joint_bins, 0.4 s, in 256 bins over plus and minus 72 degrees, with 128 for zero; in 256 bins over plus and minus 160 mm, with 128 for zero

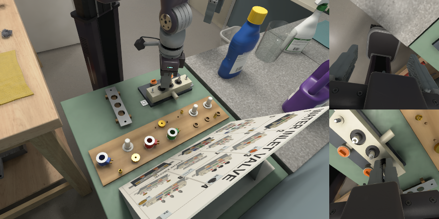R joints 16 30 42 92 -1 16 -47, 398 -284 76, 0 0 -100, 53 -85 0, 9. L joints -22 29 14 107 0 30 22, 411 49 186, 0 0 -100, 0 -100 0, 94. Torso joints 835. Base. Camera 580 -714 536, -22 57 -79, 87 49 11

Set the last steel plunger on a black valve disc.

128 130 128 127 128 127 128 0 128 128 128 128 128 128 128 255 128 128 128 128
